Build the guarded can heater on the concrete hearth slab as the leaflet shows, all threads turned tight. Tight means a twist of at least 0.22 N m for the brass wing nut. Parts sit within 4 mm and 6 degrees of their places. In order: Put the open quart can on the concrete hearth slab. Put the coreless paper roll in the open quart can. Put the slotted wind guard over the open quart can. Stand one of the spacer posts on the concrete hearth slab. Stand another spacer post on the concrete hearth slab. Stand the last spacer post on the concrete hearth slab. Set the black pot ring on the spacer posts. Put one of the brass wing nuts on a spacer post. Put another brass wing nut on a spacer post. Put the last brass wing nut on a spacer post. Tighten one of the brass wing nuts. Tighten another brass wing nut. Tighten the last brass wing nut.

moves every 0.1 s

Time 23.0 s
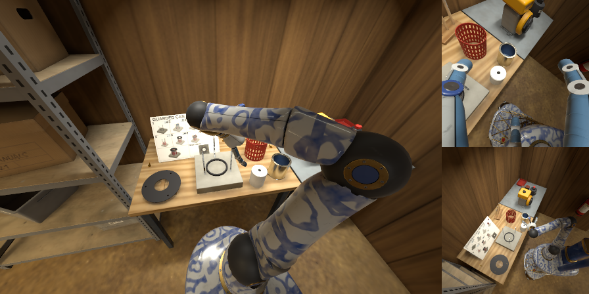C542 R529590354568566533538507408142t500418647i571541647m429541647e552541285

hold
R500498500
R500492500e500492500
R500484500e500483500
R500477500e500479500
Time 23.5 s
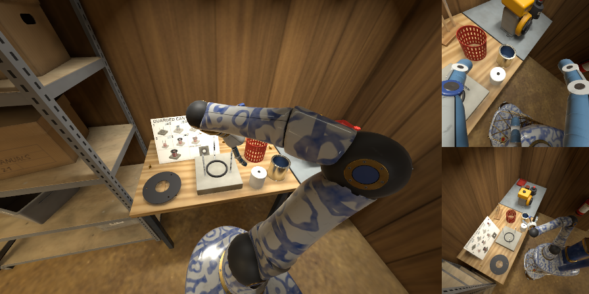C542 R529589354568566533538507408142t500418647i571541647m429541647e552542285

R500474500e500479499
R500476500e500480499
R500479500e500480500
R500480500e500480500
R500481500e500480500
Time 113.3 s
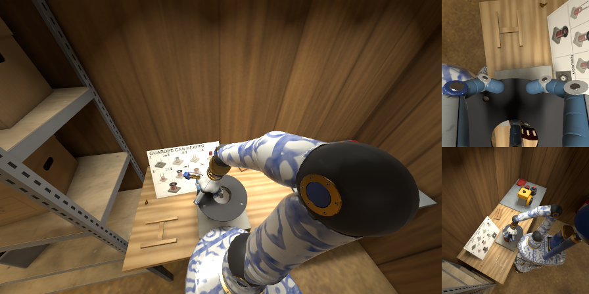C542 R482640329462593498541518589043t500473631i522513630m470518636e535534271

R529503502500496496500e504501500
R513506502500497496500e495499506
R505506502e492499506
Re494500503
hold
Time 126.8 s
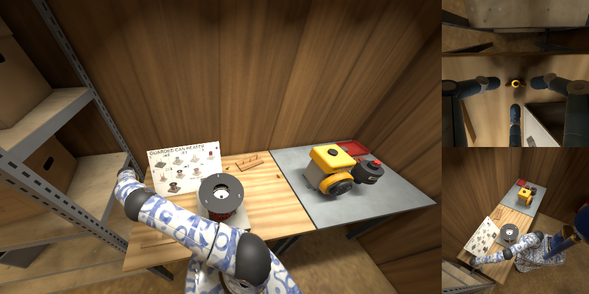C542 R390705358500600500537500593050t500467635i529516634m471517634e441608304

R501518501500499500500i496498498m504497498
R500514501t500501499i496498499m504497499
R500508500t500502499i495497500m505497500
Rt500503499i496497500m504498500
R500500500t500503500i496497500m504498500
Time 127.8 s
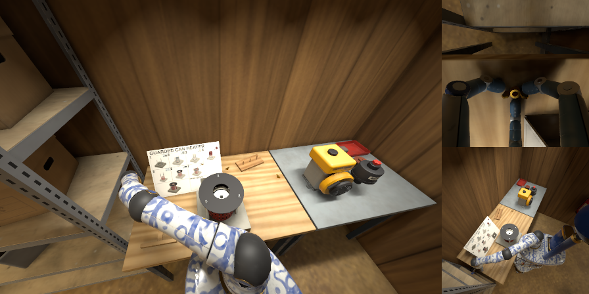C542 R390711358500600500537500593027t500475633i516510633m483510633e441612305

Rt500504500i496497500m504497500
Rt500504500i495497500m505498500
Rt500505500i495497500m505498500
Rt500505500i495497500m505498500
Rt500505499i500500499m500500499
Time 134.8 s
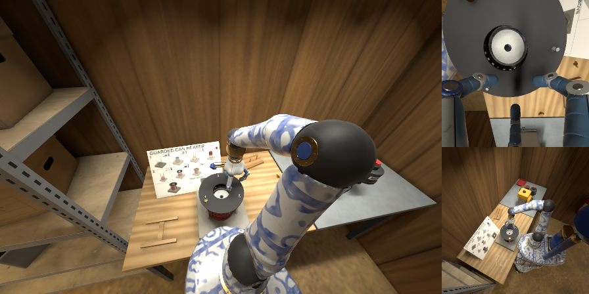C542 R516643352499600500540501592060t500461640i532519639m467519639e539537287

R546501529500511498500t500501499
R545503529500510498500
R543507529501510499500
R542512527501511499500
R540517526501511499500
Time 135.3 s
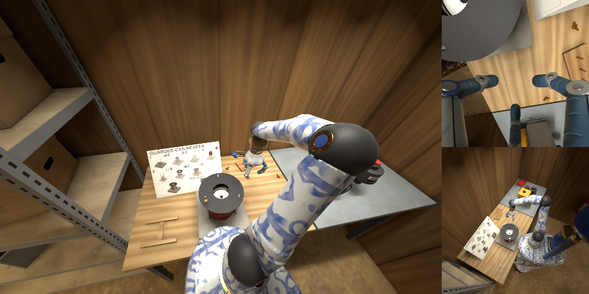C542 R540647367499600499558501582059t500462639i532519639m467519639e553544297

R538524526501510499500
R538528525501510498500
R537530524501510498500
R537530524501511499500e525531521
R537531525501511499500e526535520
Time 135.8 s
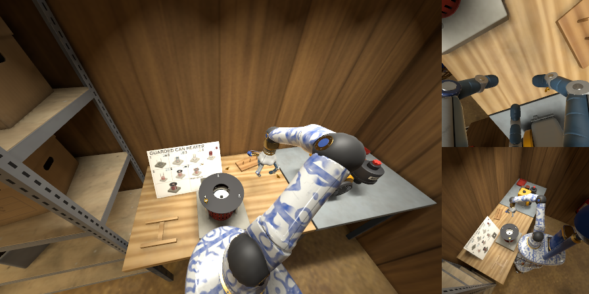C542 R561662380499600499573501569059t500462639i532519639m467519639e567559309

R537531525501510499500e526538518
R535531524501510499500e525541516
R536531524501511499500e521542515
R537531524501511499500
R537531524501510499500
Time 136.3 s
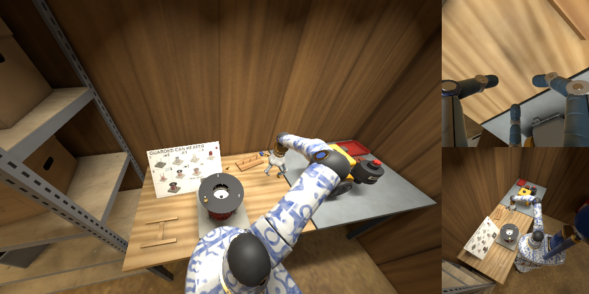C542 R581679393499600499585502553059t500462639i532519639m467519639e579581319

R536531524501510498500
R536531524501510498500
R532530523501509499500
R527529518501508499500
R516525512
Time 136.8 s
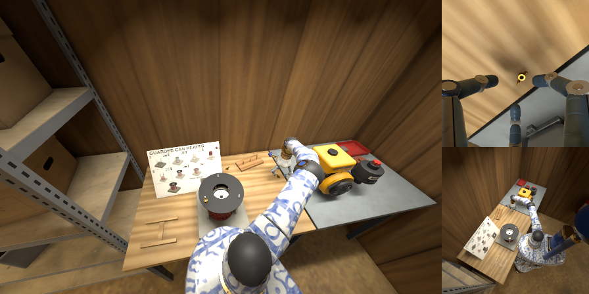C542 R598695404499600499592502538059t500462639i532519639m467519639e578605331

R507519506502502498500
R502510502
hold
hold
hold
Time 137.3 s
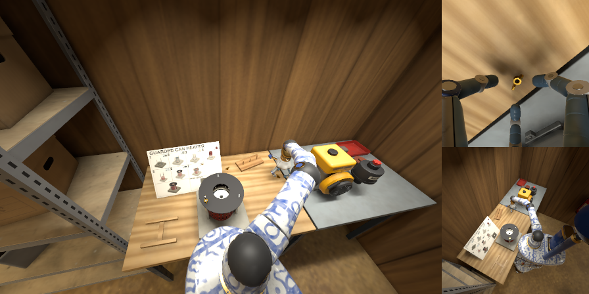C542 R599699405500600500593500537059t500462639i532519639m467519639e577609332

hold
R501506501500501500500t500502499i498498497m502499497
R503513502500502500500t500505494i496497494m504497494
R502516502
R500516501500501500500i496498496m504498496
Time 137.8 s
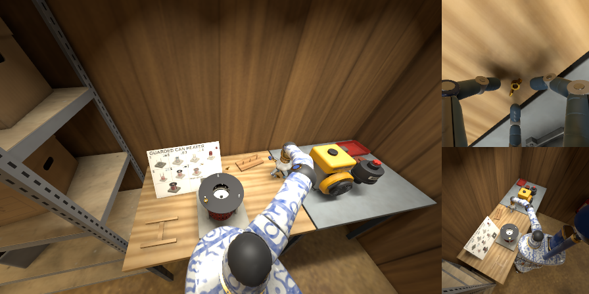C542 R600705406500600500594500535050t500467634i528516634m471516634e576613334

R500515500i496498498m504498498e496509504
R501512500t500501499i496498499m504498499e494503505
R501506500t500502500i495497500m504498500
Rt500503500m504497500
Rt500504500i496497500m504497500
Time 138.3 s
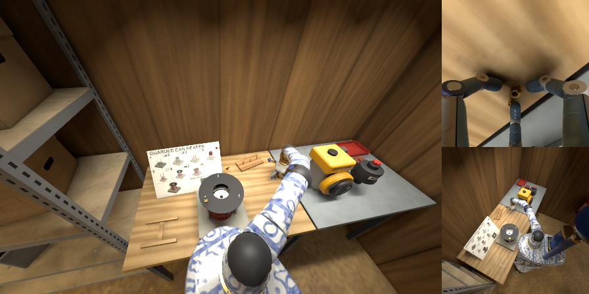C542 R600709406500600500594500535039t500470633i523513633m477513633e575616336

Ri496497500m505497500
Rt500503500i496498500m505498500
Rt500505500i496498500m505498500
Rt500505500i496498500m505497500
Rt500505500i496498500m504497500
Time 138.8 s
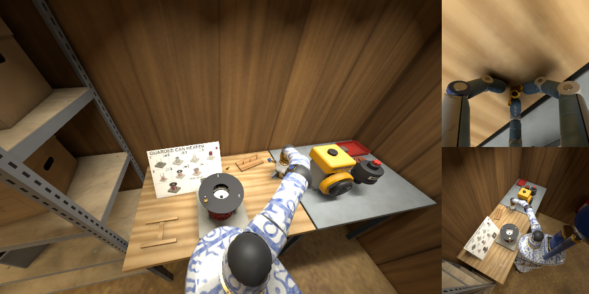C542 R600709406500600500594500535025t500476633i517510633m484509633e575616335

Rt500504500i496498500m505497500
Rt500504500i496498500m505497500
Rt500505500i496497500m505497500
Rt500505500i496497500m505497500
Rt500505500i496497500m505497500
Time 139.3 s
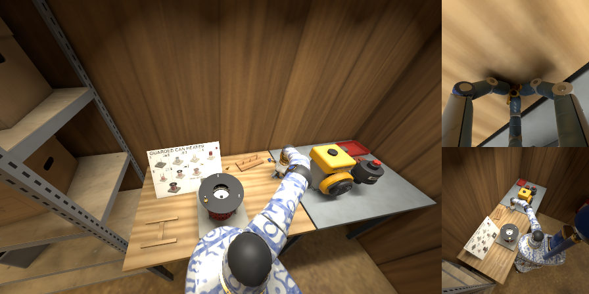C542 R600709406500600500594500535013t500482633i512507633m490506633e575616335

Rt500500499i499500499m502499499
R499499500t500502497i496498496m504498496
R498492499t500503497i495497495m505498495
R497483497i495497497m504498496
R489475489i496498498m503498498e513472485
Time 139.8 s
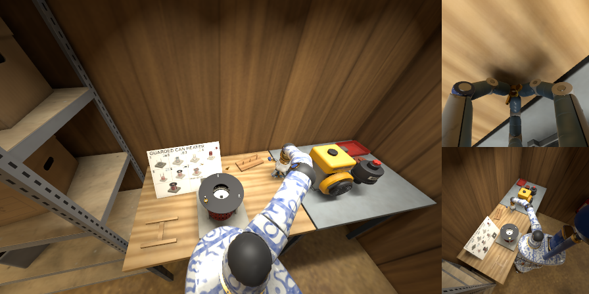C542 R599704405501600500594499535011t500483632i511506632m491505632e576612334

R479471481
R474469475
R470470472e508457475
R469470471e507462473
R470469471
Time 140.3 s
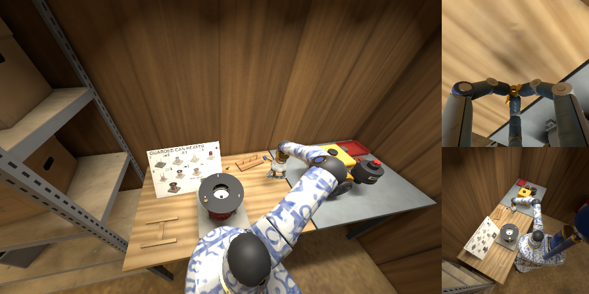C542 R583688391501600501594498535011t500483632i511507632m491505632e581588321

R470469472
R469469472499499501500
R469469471
R469469471
R470470472
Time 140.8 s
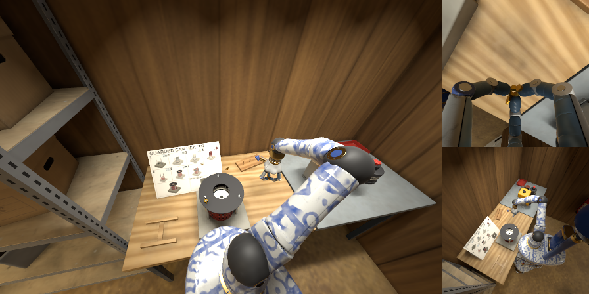C542 R567671375502600501593498536011t500483632i511507632m491505632e577567308

R469470472499500502500
R469469472
R470469472
R470470472500500501500
R469470472i497497498m504499498
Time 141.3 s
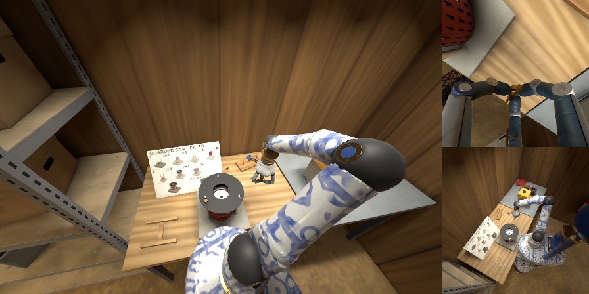C542 R550655359501600501593498536011t500483632i511507632m491505632e565550293

R468472471
R467477471e464476472
R465484469e464480473
R464490467499499501500e473486473
R466495468e487493475
